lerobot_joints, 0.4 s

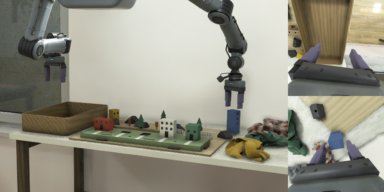R joints 53 44 -85 45 -57 -3 119, 489 -483 145, 0 1 -100, 50 87 0, 66. L joints -14 15 7 110 66 -108 -75, 300 420 239, 0 0 -100, 11 99 0, 94. Torso joints 703. Base. Camera -1748 -959 517, 91 39 -15, 39 -92 1
{"right_j1.pos": 53.2, "right_j2.pos": 44.0, "right_j3.pos": -85.2, "right_j4.pos": 44.6, "right_j5.pos": -56.7, "right_j6.pos": -2.8, "right_j7.pos": 118.6, "right_grip.pos": 71, "left_j1.pos": -14.3, "left_j2.pos": 14.8, "left_j3.pos": 6.8, "left_j4.pos": 109.9, "left_j5.pos": 66.4, "left_j6.pos": -107.5, "left_j7.pos": -75.1, "left_grip.pos": 100, "t1.pos": 703.4, "forward.pos": 0.0, "left.pos": 0.0, "turn_left.pos": 0.0}

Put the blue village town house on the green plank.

{"right_j1.pos": 53.1, "right_j2.pos": 43.2, "right_j3.pos": -85.4, "right_j4.pos": 42.9, "right_j5.pos": -56.1, "right_j6.pos": -2.7, "right_j7.pos": 118.3, "right_grip.pos": 71, "left_j1.pos": -14.3, "left_j2.pos": 14.7, "left_j3.pos": 6.9, "left_j4.pos": 109.9, "left_j5.pos": 66.4, "left_j6.pos": -107.6, "left_j7.pos": -75.2, "left_grip.pos": 100, "t1.pos": 703.4, "forward.pos": -0.1, "left.pos": 0.2, "turn_left.pos": 0.0}
